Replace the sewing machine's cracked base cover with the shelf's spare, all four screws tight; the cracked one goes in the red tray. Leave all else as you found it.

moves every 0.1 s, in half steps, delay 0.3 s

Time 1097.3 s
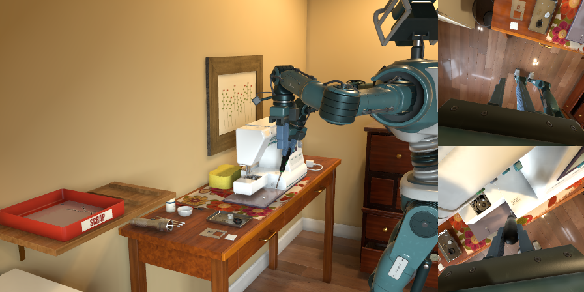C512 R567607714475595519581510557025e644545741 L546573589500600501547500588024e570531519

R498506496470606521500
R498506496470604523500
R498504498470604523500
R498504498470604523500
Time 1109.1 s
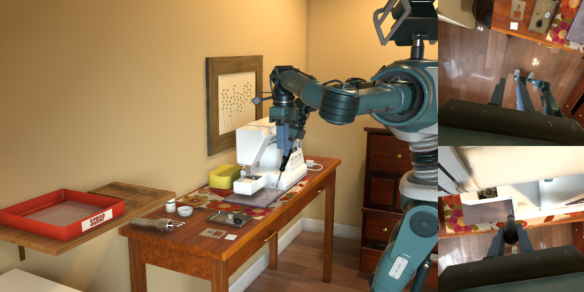C512 R567607714475595517532492594025e644542742 L546573589500600501547500588024e570531519

R498506500506478495500
hold
hold
R500504500489546509500
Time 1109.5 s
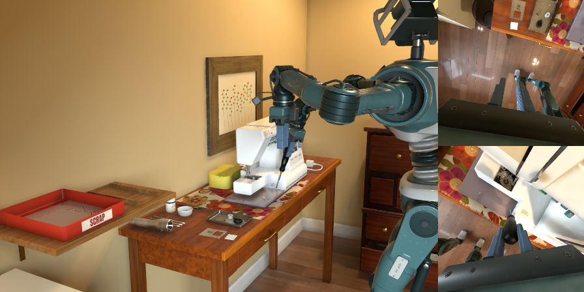C512 R567607714475595517474476594025e643539741 L546573589500600501547500588024e570531519

R500504500475590516500
R500504500472604519500e506518501
R500504500470606521500
R500504500470606521500
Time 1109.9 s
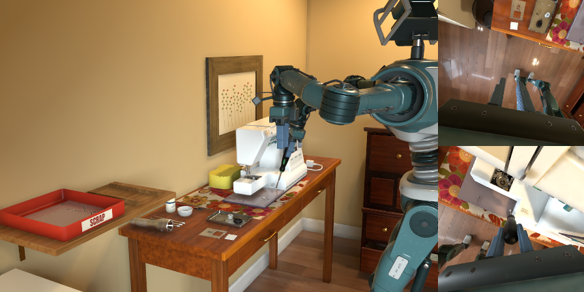C512 R567608714475595518497481598025e644540741 L546573589500600501547500588024e570531519

R500504500470606521500
R500504498470606521500
R498504498470608521500
R498504498470606521500
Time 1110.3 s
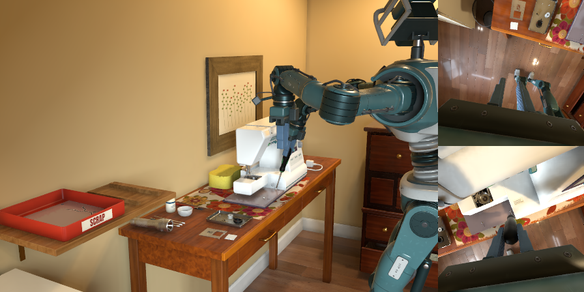C512 R567608714475595518575507566025e645545741 L546573589500600501547500588024e570531519

R498504498470606521500
R498504498470606521500
R498504498470606523500
R498504498470608523500
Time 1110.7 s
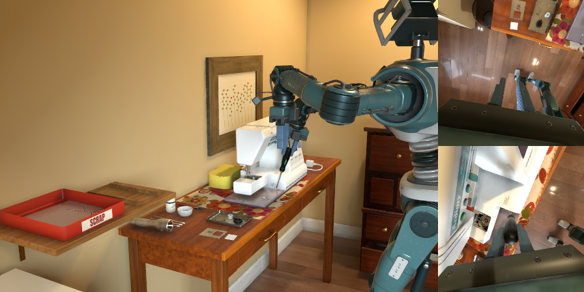C512 R567608714476595518596527490025e646550741 L546573589500600501547500588024e570531519

R500504498470608521500
R500502500472606521500
R500502500474604520500
R500502500474606518500
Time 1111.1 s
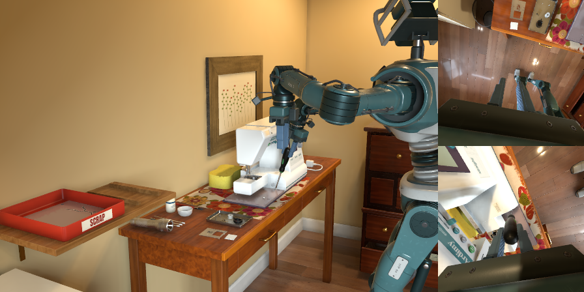C512 R567608714475595517554528420025e647556740 L546573589500600501547500588024e570531519

R498502500472606519500
R500502502474604518500e505522491
R500502500474604518500
R500502500474606518500
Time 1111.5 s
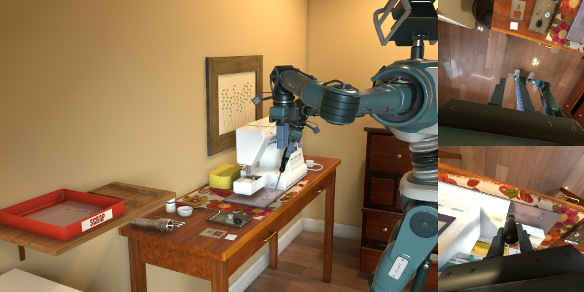C512 R567608714475595517476511403025e648562737 L546573589500600501547500588024e570531519

R500502500474606518500
R500502502474604518500
R500502502474604518500
R498502500473606516500
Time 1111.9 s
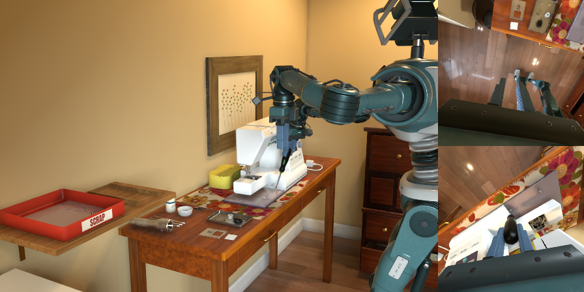C512 R567608713474595517415486449025e648568735 L546573589500600501547500588024e570531519

R498502500473606516500
R500502500474604518500
R502502502475598516500
R500498502485562509500
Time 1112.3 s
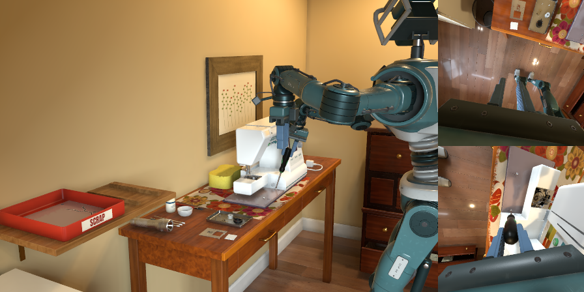C512 R567608713474595517409471528025e648575730 L546573589500600501547500588024e570531519

R500494500496514500500
R502494500511460491500
R500496500523416484500
R500498500526398482500
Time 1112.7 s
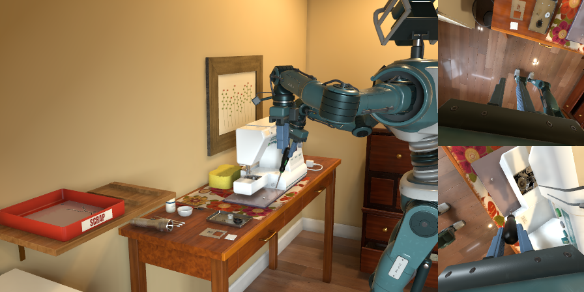C512 R567607714474595517433470568025e648579727 L546573589500600501547500588024e570531519

R500500500526396482500
R500500500527396484500
R500498500526394482500
R500498500526394482500
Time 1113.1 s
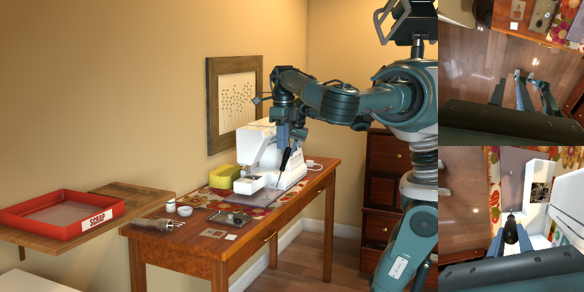C512 R567607714475595518405473513025e648574730 L546573589500600501547500588024e570531519

R500500502526396482500
R502500500526396482500
R502498500526396482500
R500498500526394482500
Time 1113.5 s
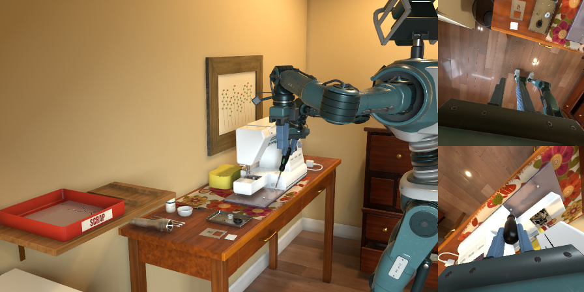C512 R567607714475595517430494429025e648565736 L546573589500600501547500588024e570531519

R500500500526394482500
R500500502526396482500
R500498502526396482500
R500498500526396482500
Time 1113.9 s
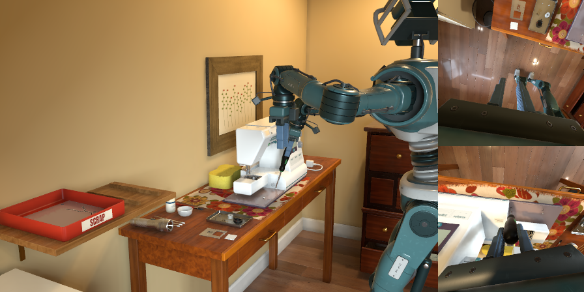C512 R567607714475595517502518402025e648559739 L546573589500600501547500588024e570531519

R500500500526394482500
R500500500526394482500
R498498500528396481500
R498498500528396481500
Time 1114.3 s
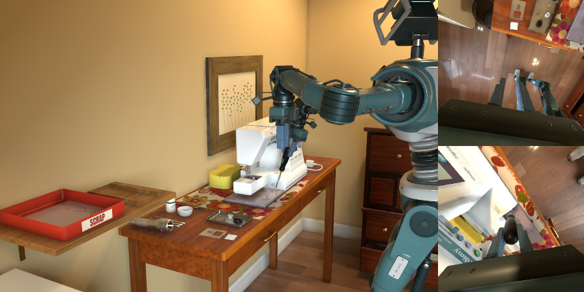C512 R567607714475595517572530438025e647553740 L546573589500600501547500588024e570531519

R500498500526396482500
R500500500526396482500
R500500500526396482500
R500498500528394481500
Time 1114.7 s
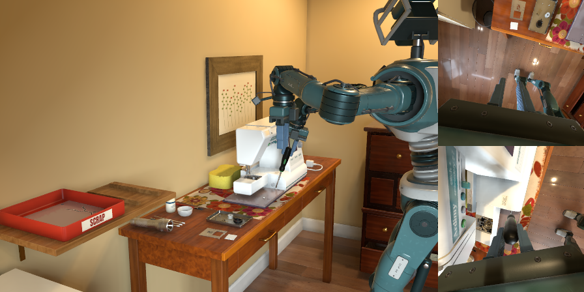C512 R567607714474595517596523514025e646548741 L546573589500600501547500588024e570531519

R500498500528394481500
R500500500526396480500
R500500500528396479500
R500500498528396481500
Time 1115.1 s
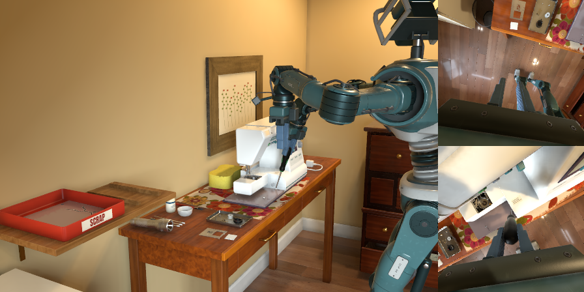C512 R567607714474595517558501582025e645543742 L546573589500600501547500588024e570531519

R500500498525402484500
R500502500515438489500
R500506502506478495500
hold
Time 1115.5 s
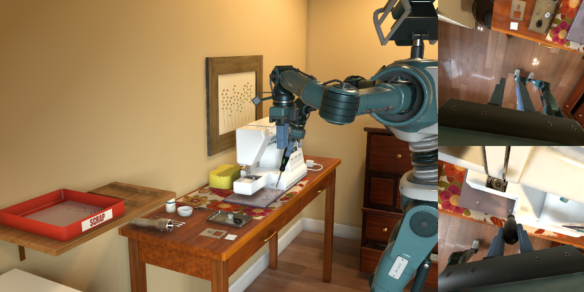C512 R567607714474595517484479596025e644539742 L546573589500600501547500588024e570531519

R498504502
hold
R500504500
hold
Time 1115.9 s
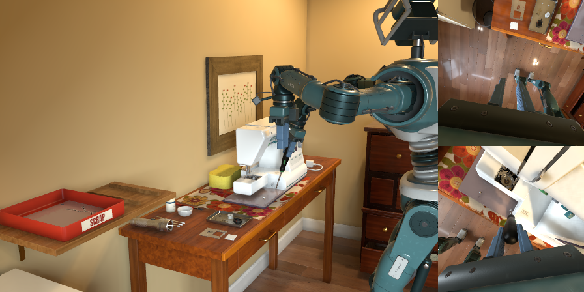C512 R567608714475595517474476594025e644539742 L546573589500600501547500588024e570531519

R500500500
R502496500
R502494496
R499496494
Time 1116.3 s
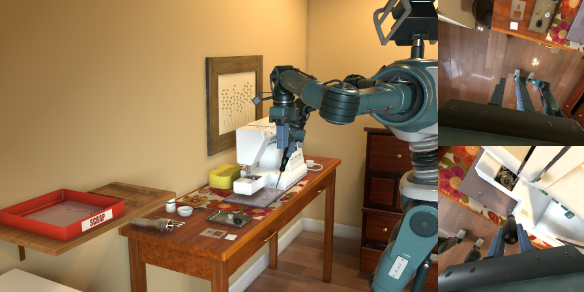C512 R567608714475595517474476594025e644539742 L546573589500600501547500588024e570531519

hold
hold
hold
hold
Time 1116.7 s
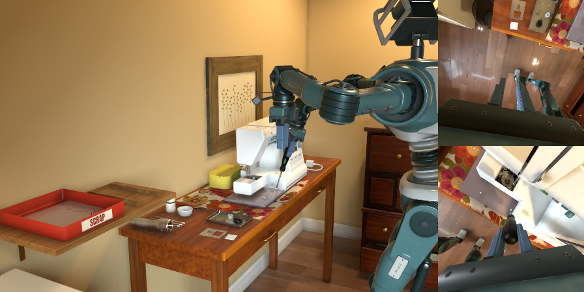C512 R567607713475595517475477594025e644539742 L546573589500600501547500588024e570531519

R500500502
R500504504
R498508502
hold
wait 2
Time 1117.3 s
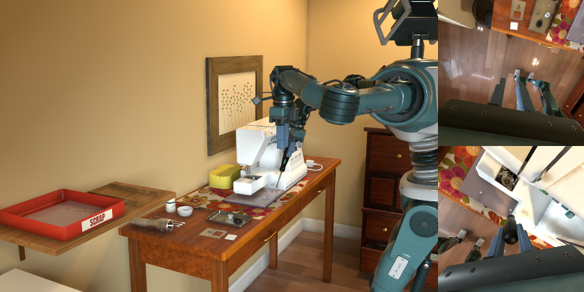C512 R567607714475595517475476594025e644539742 L546573589500600501547500588024e570531519

R500500502
R502496502
R502496500
hold
R500498498
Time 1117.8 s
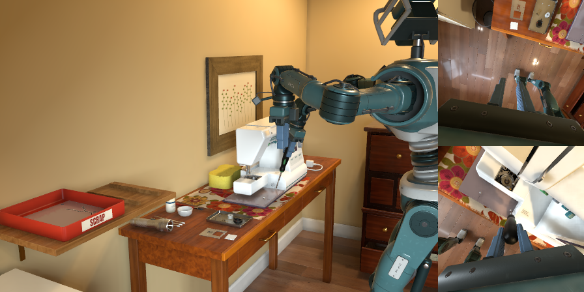C512 R567607714475595517475476594025e644539742 L546573589500600501547500588024e570531519

hold
hold
R498500498
R498500496
R498504498
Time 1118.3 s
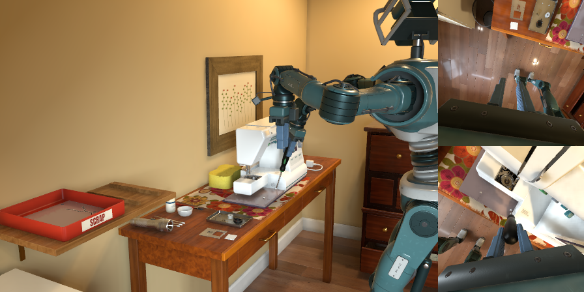C512 R567607713475595517475477594025e644539742 L546573589500600501547500588024e570531519

R498508502
hold
hold
R500504500
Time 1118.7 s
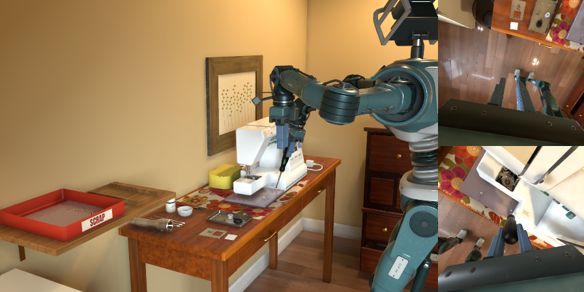C512 R567608713475595517475477594025e643539741 L546573589500600501547500588024e570531519

R500504498498506500500
R500504498489542507500
R500504500477582514500
R502504500472600519500
R502504500472602519500
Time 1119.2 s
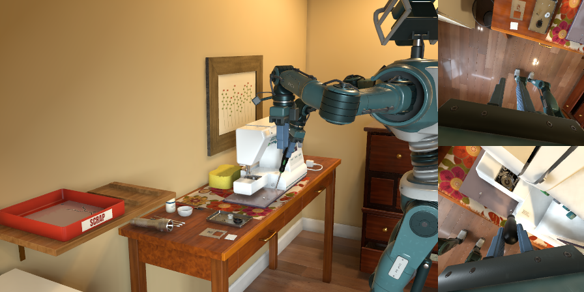C512 R567608713475595517476477594025e643539741 L546573589500600501547500588024e570531519

R500504500472602519500
R500504500472604519500
R500504500470604519500
R500504500470604519500e506518499
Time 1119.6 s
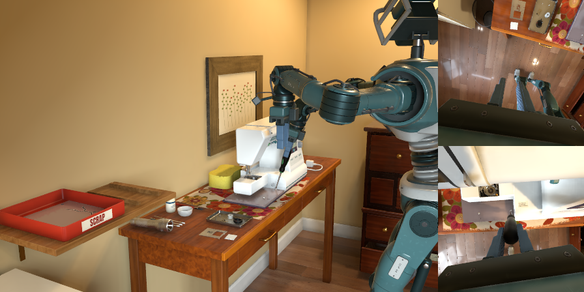C512 R567608713474595518552498586025e644545741 L546573589500600501547500588024e570531519

R500504498470604519500
R500504498473596516500
R500504498483560512500
R500504498492522505500
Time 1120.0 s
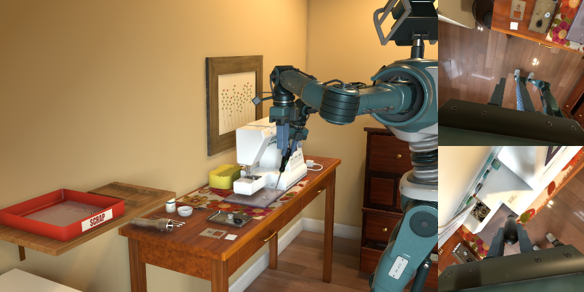C512 R567608714475595518595521523025e645549741 L546573589500600501547500588024e570531519

hold
hold
R500504500487542507500
R500504502475584516500
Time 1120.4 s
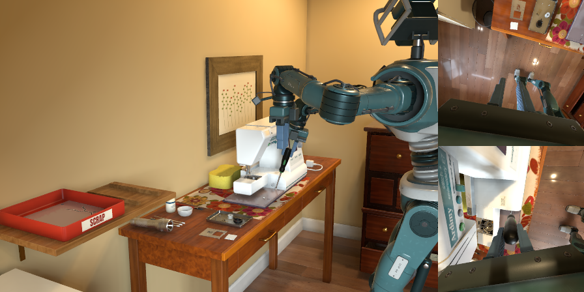C512 R567608713475595518595528485025e646551741 L546573589500600501547500588024e570531519

R502504502472602519500
R500504500472604519500
R500504500474602518500
R500504500474602518500
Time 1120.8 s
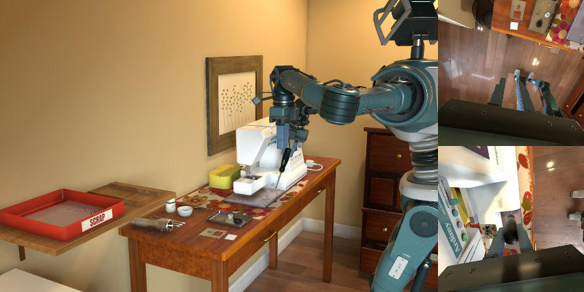C512 R567608714475595518584531455025e646553740 L546573589500600501547500588024e570531519

R500504500472604519500
R500504500473596516500
R500504500485560511500
hold
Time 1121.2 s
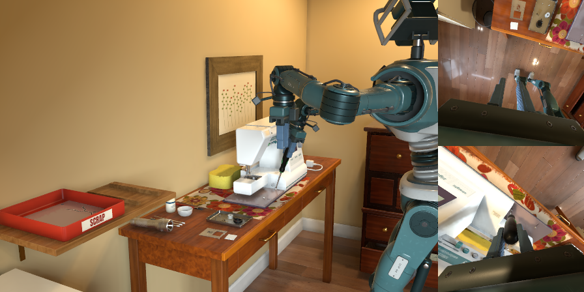C512 R567608714474595517522523405025e648559739 L546573589500600501547500588024e570531519

R498504500498504500500
hold
hold
R500504500492528505500
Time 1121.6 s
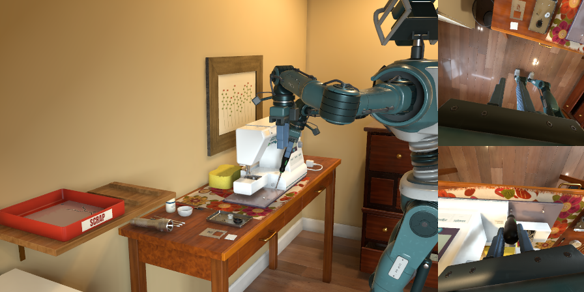C512 R567608713474595517476511404025e648562738 L546573589500600501547500588024e570531519

R500504498481570512500
R500504498475596516500
R500504498474602518500
R500504500472604519500
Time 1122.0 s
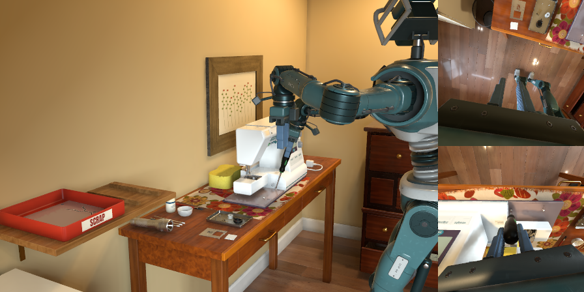C512 R567608713474595517460505409025e648564737 L546573589500600501547500588024e570531519

R500504500471604517500
R500504500473602516500
R502504500473602516500
R502504500471604517500
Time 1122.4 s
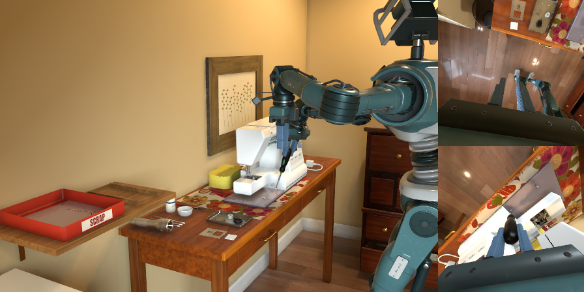C512 R567608713474595517409481464025e649571733 L546573589500600501547500588024e570531519

R502504500471602517500
R502504500481572510500
R500504500490530501500
hold
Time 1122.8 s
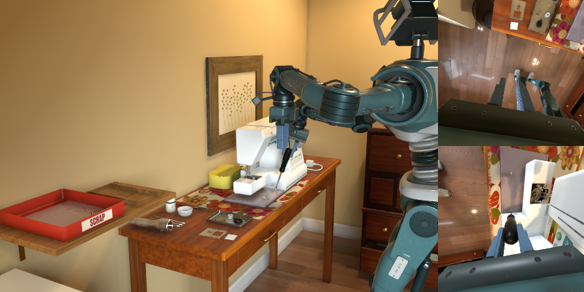C512 R567608713473595517415468541025e649579728 L546573589500600501547500588024e570531519

hold
R502502498
R500498496502492496500
R500496496511456489500
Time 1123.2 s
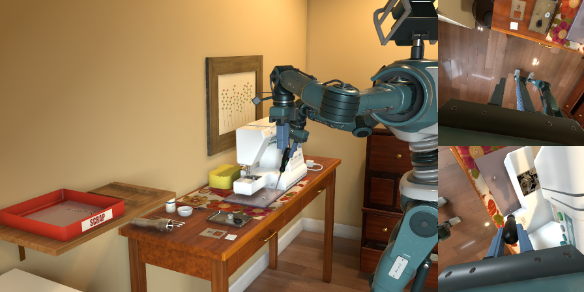C512 R567608713473595517428469562025e649580726 L546573589500600501547500588024e570531519

R500496498521418484500
R502500500524400482500
R502500500526398482500
R502500500526398482500
